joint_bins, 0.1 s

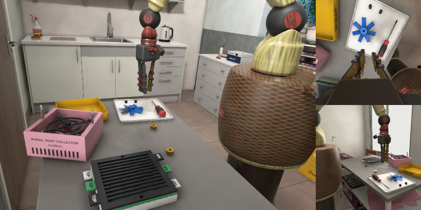R joints 8 28 15 113 0 24 43, 522 -72 142, 0 0 -100, -77 -63 0, 23. Torso joints 368. Camera 510 848 434, -4 -93 -37, -100 2 7

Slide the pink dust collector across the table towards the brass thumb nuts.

123 134 126 118 129 134 119 44 128
